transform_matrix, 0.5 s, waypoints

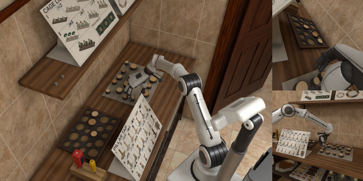R 738 -122 87, 3 4 -100, 42 90 5, 57, tips 21 27 177, 34 105 178, 9 105 178, -14 57 94, -30 55 85. Base. Camera -177 746 1523, 49 -46 -74, -68 -73 1
matrix: -0.905 0.424 0.035 0.738 0.425 0.904 0.041 -0.122 -0.014 0.052 -0.999 0.087; gripper: 0.057; thumb: 0.021 0.027 0.177; index: 0.034 0.105 0.178; middle: 0.009 0.105 0.178; ring: -0.014 0.057 0.094; little: -0.030 0.055 0.085
base: 0.000 0.000 0.000

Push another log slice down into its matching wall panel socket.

matrix: -0.924 0.381 0.013 0.711 0.381 0.924 0.039 -0.146 0.003 0.041 -0.999 0.068; little: -0.030 0.055 0.084
